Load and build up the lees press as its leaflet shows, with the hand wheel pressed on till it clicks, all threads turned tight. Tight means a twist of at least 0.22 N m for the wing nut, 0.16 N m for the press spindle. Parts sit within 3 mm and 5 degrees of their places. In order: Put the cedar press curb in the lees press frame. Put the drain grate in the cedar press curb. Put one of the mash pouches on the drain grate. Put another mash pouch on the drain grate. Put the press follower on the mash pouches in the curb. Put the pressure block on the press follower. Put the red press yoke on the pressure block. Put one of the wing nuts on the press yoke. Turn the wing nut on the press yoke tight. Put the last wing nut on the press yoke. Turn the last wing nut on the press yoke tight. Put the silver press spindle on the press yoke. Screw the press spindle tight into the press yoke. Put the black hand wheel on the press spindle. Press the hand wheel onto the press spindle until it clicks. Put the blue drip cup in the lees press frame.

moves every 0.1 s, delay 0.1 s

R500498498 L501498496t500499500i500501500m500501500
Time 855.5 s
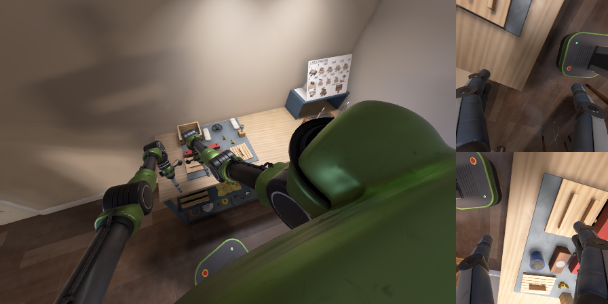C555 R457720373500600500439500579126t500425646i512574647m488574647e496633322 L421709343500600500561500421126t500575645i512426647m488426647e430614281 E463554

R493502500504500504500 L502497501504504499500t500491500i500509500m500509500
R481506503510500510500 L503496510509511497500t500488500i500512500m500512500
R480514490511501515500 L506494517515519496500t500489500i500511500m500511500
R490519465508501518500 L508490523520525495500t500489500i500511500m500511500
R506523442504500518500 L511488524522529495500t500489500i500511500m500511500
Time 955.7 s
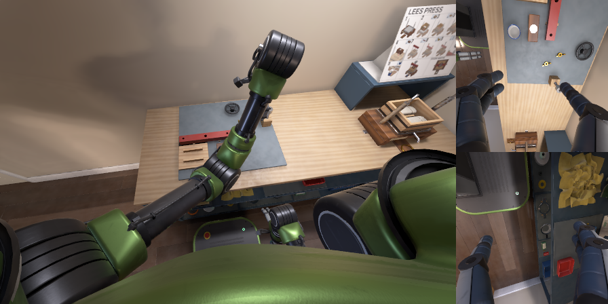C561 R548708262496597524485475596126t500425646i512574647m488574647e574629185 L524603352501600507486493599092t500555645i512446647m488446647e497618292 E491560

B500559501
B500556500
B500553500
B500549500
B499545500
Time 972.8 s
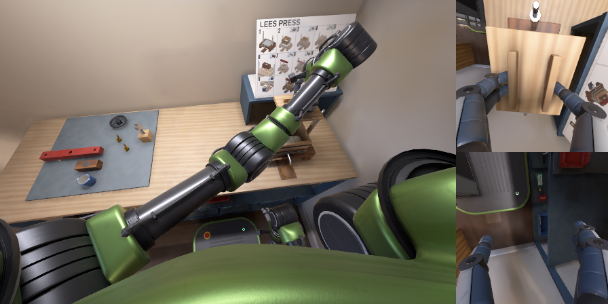C561 R548708262496597524485475596126t500425646i512574647m488574647e570629184 L567608359500600499485501599064t500540645i512459646m488459646e511591292 E491560

L500554498
L499547499
L499537498
L498522498
L499509498
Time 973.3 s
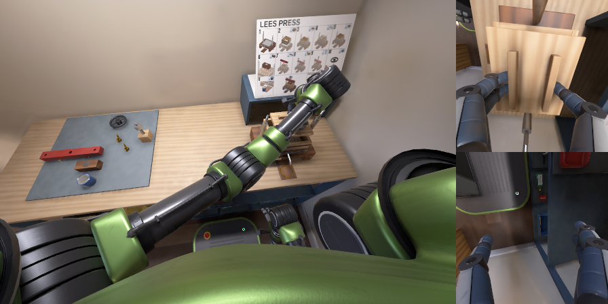C561 R548708262496597524485475596126t500425646i512574647m488574647e570629184 L568631359500600499486501599064t500540645i512459646m488459646e508603288 E491560

hold
L499499499
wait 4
L499498499
hold
hold
L498500499
L498503499
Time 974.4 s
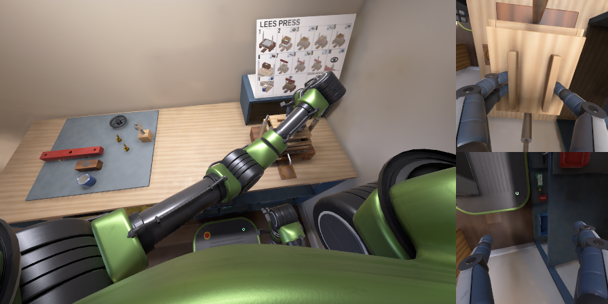C561 R548708262496597524485475596126t500425646i512574647m488574647e570629184 L568634359500600499486501599064t500540645i512459646m488459646e507604288 E491560

L498509499
L499514499
L499516499
L499516499
L499515499
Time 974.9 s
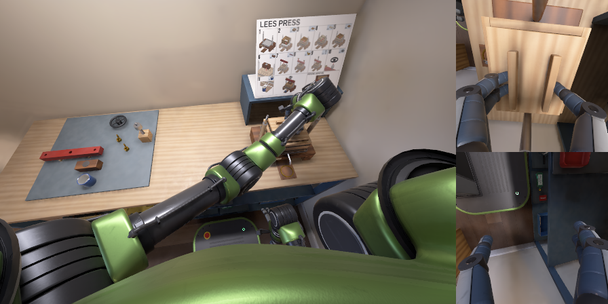C561 R548708262496597524485475596126t500425646i512574647m488574647e570629184 L567639359500600499486501599064t500540645i512459646m488459646e507606287 E491560

L499514499
L499512499
L499511499
L499507499
hold
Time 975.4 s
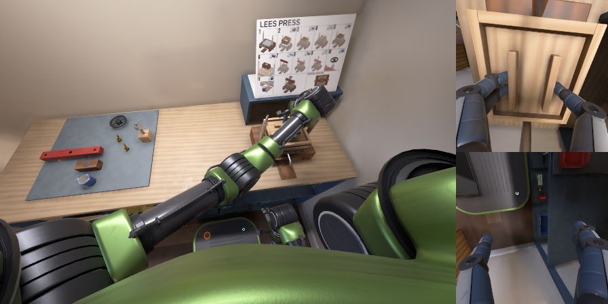C561 R548708262496597524485475596126t500425646i512574647m488574647e570629184 L567645359500600499486501599064t500540645i512459646m488459646e506608287 E491560

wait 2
L499499499t500474494i500522497m500522497
Lt500491499i500508500m500508500
Lt500501500i500499500m500499500
Lt500502500i500498500m500498500
Lt500503500i500497500m500497500
Lt500503500i500496500m500496500
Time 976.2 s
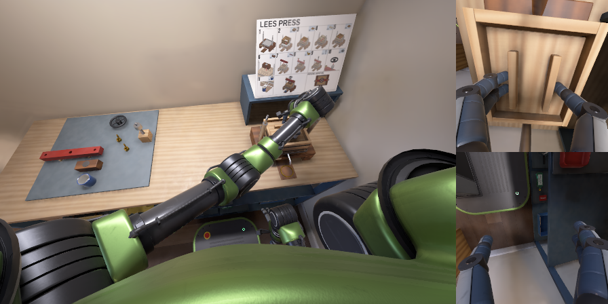C561 R548708262496597524485475596126t500425646i512574647m488574647e570629184 L567646359500600499486501599070t500543645i512456646m488456646e506609287 E491560

Lt500508500i500494500m500494500
Lt500506500i500496500m500496500
hold
hold
hold
Lt500500501
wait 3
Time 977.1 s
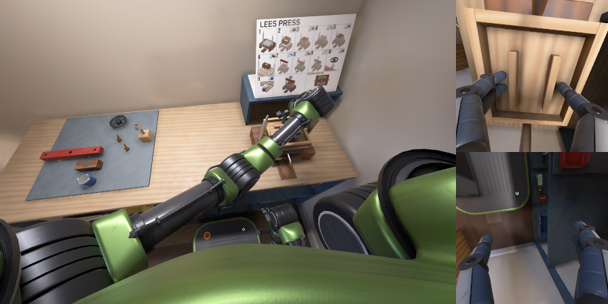C561 R548708262496597524485475596126t500425646i512574647m488574647e570629184 L567646359500600499486501599082t500550646i512451647m488451647e506609287 E491560

L499483499
L499465499
L499443499
L498430498
L495422498501500500500
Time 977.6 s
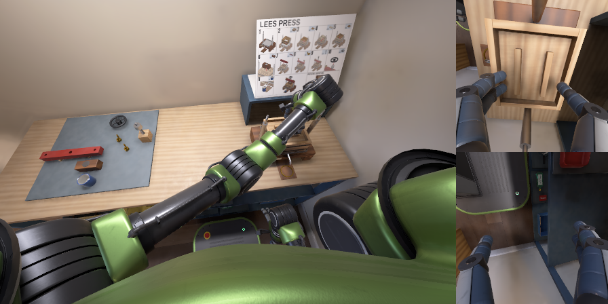C561 R548708262496597524485475596126t500425646i512574647m488574647e570629184 L567633359500600499486501599081t500550646i512451647m488451647e507605288 E491560

L487423497
L466438496502500500500
L444457494502500500500
L427477493503500500500
L420488491503500500500
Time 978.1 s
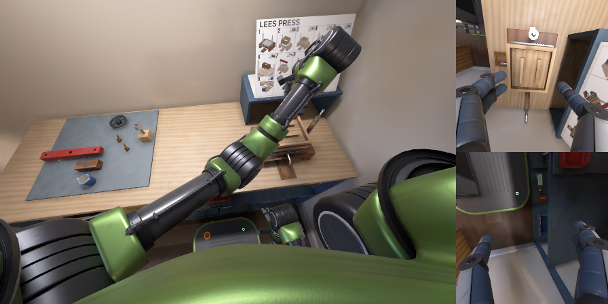C561 R548708262496597524485475596126t500425646i512574647m488574647e570629184 L554605358501600502486498599082t500550646i512451647m488451647e507600291 E491560

L419495491503500500500
L424497491502500500500
L438498493502500501500
L455499495
L474499497
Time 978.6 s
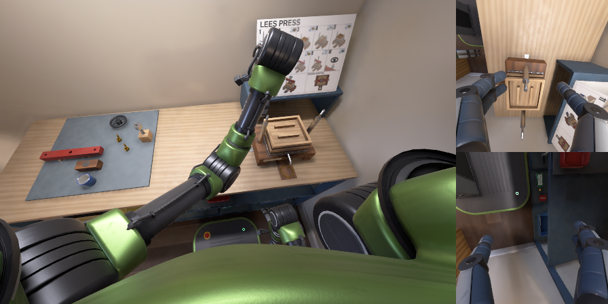C561 R548708262496597524485475596126t500425646i512574647m488574647e571629184 L523603354502600507486493599081t500550646i512451647m488451647e493617293 E491560

hold
L496500498
hold
hold
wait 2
B500501500
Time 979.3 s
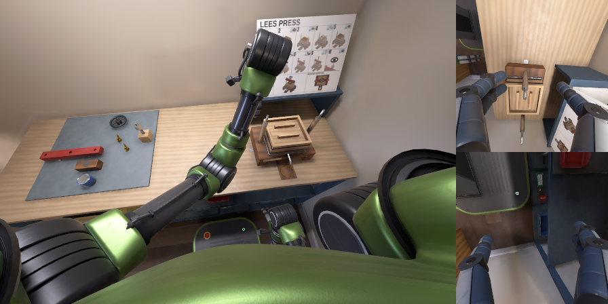C561 R548708262496597524485475596126t500425646i512574647m488574647e570629184 L518603354501600507486493599081t500550646i512451647m488451647e490619293 E491560

L499499499 B500505500
B500511500
B500517499
B500523499
B500529500
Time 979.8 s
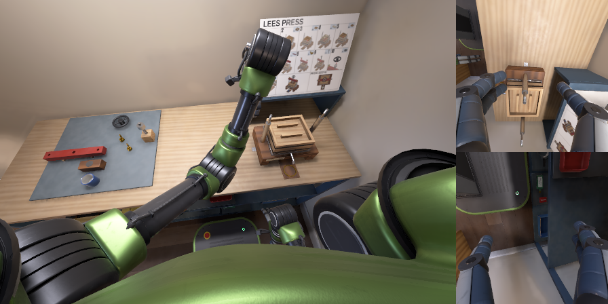C561 R548708262496597524485475596126t500425646i512574647m488574647e571629185 L518603354501600507486493599081t500550646i512451647m488451647e490619293 E491560

B500534500
B500539499
B500543499
B500548499
B500552499
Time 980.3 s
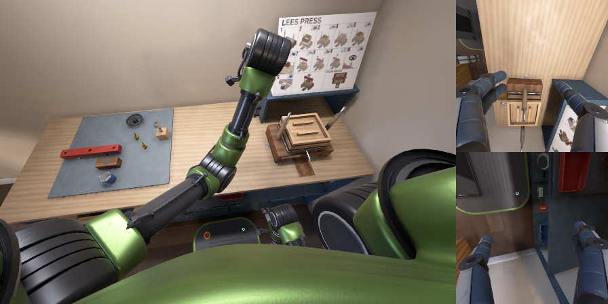C561 R548708262496597524485475596126t500425646i512574647m488574647e573629185 L518603354501600507486493599081t500550646i512451647m488451647e492619294 E491560

B500556498
B500560498
B500563499
B500565499
B500568499
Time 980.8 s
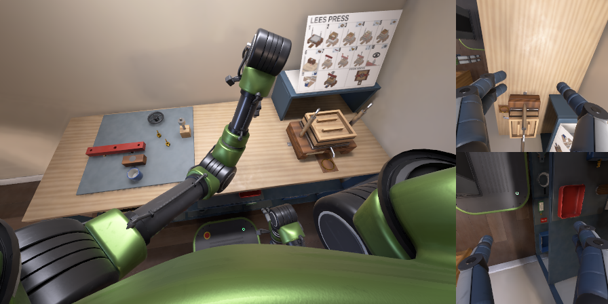C561 R548708262496597524485475596126t500425646i512574647m488574647e574629185 L518603354501600507486493599081t500550646i512451647m488451647e493619294 E491560

B500570498
B500571498
B500572499
B500573499
B500572498
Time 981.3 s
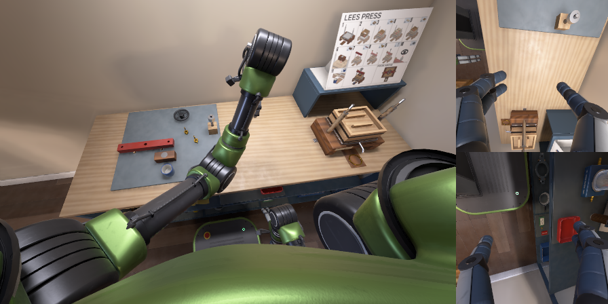C561 R548708262496597524485475596126t500425646i512574647m488574647e574629185 L518603354501600507486493599081t500550646i512451647m488451647e494619294 E491560

B500572498
B500571498
B500569498
B500567499
B500565499
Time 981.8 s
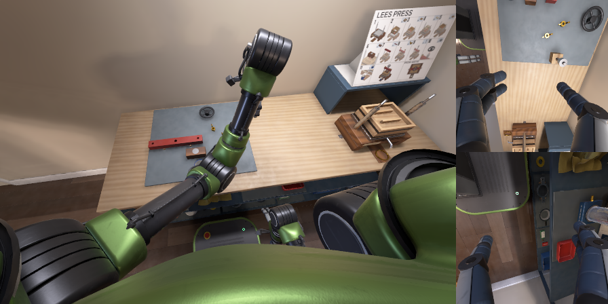C561 R548708262496597524485475596126t500425646i512574647m488574647e574629185 L518603354501600507486493599081t500550646i512451647m488451647e494619294 E491560

B500563499
B500560499
B500556499
B500551499
B500547499
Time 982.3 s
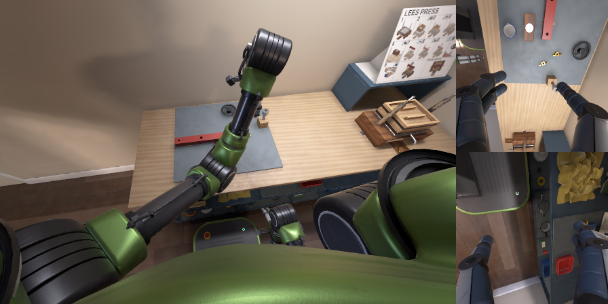C561 R549708262496597524485475596126t500425646i512574647m488574647e574629185 L519603354501600507486493599081t500550646i512451647m488451647e493619294 E491560

B500543499
B500538499
B500532499
B500527499
B500522499
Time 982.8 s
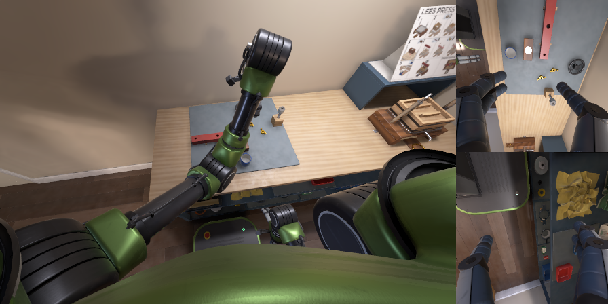C561 R549708262496597524485475596126t500425646i512574647m488574647e573629185 L519603354501600507486493599081t500550646i512451647m488451647e492619294 E492560

B500517500
B500511500
hold
hold
hold
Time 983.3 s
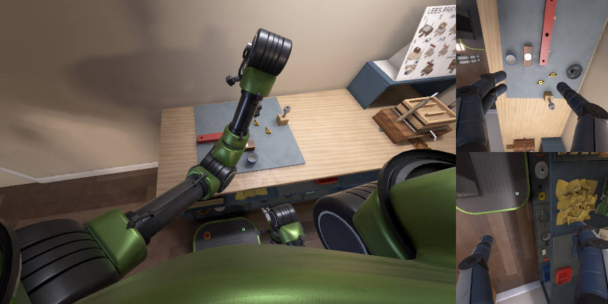C561 R549708262496597524485475596126t500425646i512574647m488574647e571629184 L519603354501600507486493599081t500550646i512451647m488451647e491619293 E492560

hold
hold
hold
L497515499t500496500i500505500m500505500
L498533498499500500500
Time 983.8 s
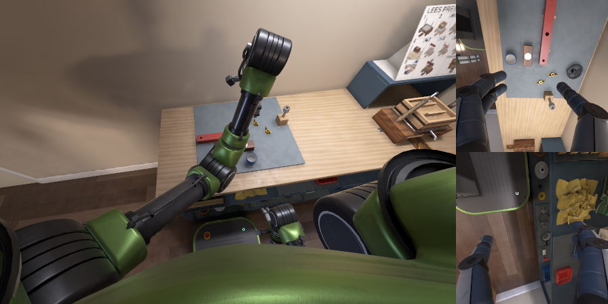C561 R548708262496597524485475596126t500425646i512574647m488574647e571629184 L518603354501600507486493599081t500550646i512451647m488451647e490619293 E491560

L497554498498499500500t500496500i500505500m500505500
L496568498497499500500t500496500i500505500m500505500
L495577498497499500500t500500499i500501500m500501500
L495580498497499500500t500493499i500506500m500505500
L496578498498499500500t500497500i500501500m500501500
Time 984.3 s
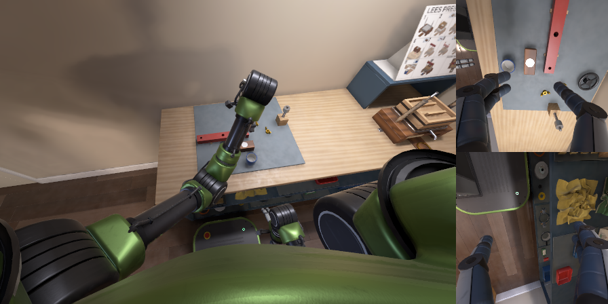C561 R548708262496597524485475596126t500425646i512574647m488574647e570629184 L517630354501600503485497599070t500545645i512458647m488458647e482632285 E491560

L496573498498499500500t500493500i500505500m500506500
L497559498498499500500t500501500i500499500m500499500
L497543498m500499500
L498524498
hold
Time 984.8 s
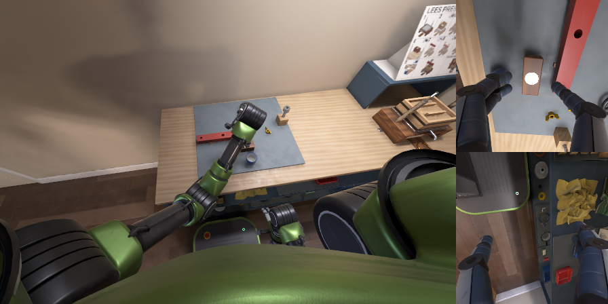C561 R548708262496597524485475596126t500425646i512574647m488574647e570629184 L516657353500600500484500599065t500541645i512460647m488460647e474642275 E491560

L499502499
hold
hold
L499515500
L500530500
L500538500
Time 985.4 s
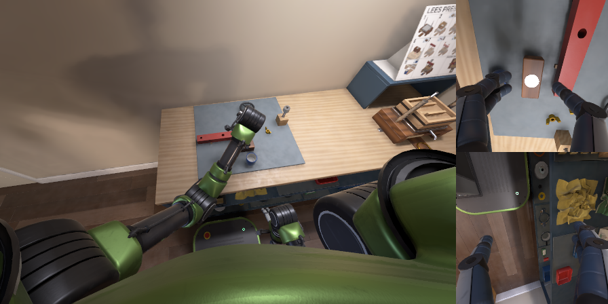C561 R548708262496597524485475596126t500425646i512574647m488574647e570629184 L516660353500600500484500599066t500542645i512459647m488459647e473643274 E491560

L500532500500500500500
L499521499
hold
hold
hold
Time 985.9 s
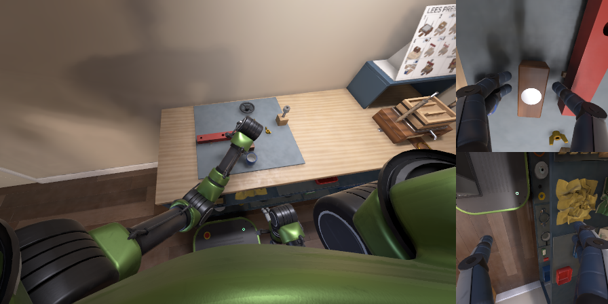C561 R548708262496597524485475596126t500425646i512574647m488574647e570629184 L516672353500600500484500599066t500542645i512459647m488459647e471646271 E491560

hold
Lt500495500i500505500m500505500
hold
Lt500495500i500505500m500505500
Lt500495500i500505500m500505500
Lt500495500i500505500m500505500
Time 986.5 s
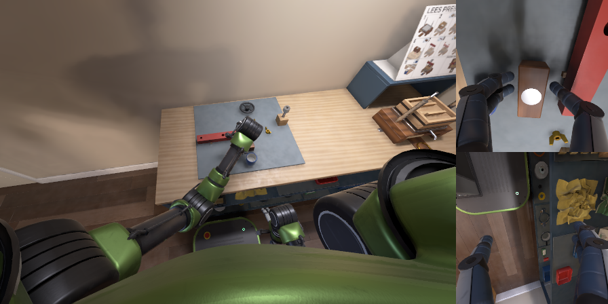C561 R548708262496597524485475596126t500425646i512574647m488574647e570629184 L516672353500600500484500599056t500537645i512464647m488464647e471646270 E491560

Lt500495500i500505500m500505500
Lt500495500i500505500m500505500
Lt500495500i500505500m500505500
Lt500495500i500505500m500505500
Lt500501500i500505500m500505500
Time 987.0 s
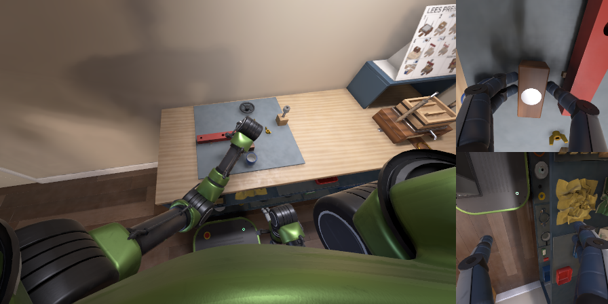C561 R548708262496597524485475596126t500425646i512574647m488574647e570629184 L516672353500600500484500599042t500530645i512471647m488471647e471646270 E491560

Lt500495499i500504499m500504499
Lt500482494i500513496m500514496
Lt500470488i500521493m500522493
Lt500467486i500524491m500524491
L499490499i500525491m500526491
L500475499i500526491
L504454500
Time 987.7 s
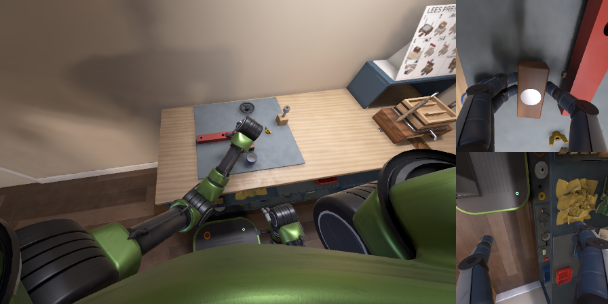C561 R548708262496597524485475596126t500425646i512574647m488574647e570629184 L516672353500600500484500599037t500527644i512473646m488473646e471646270 E491560

L511437502
L522428504
L534427506
L543430507
L548432508
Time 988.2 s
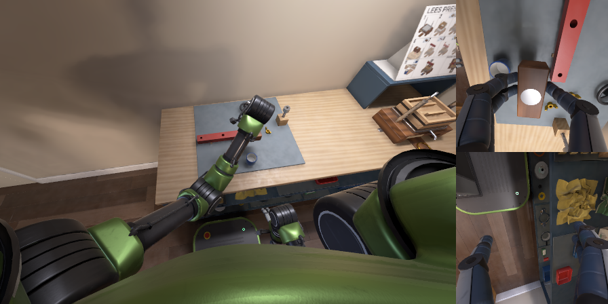C561 R548708262496597524485475596126t500425646i512574647m488574647e570629184 L523646355500600500484500599037t500527644i512473646m488473646e481636280 E491560

L550433508
L550433508
L549434508
L548435508
L541443507
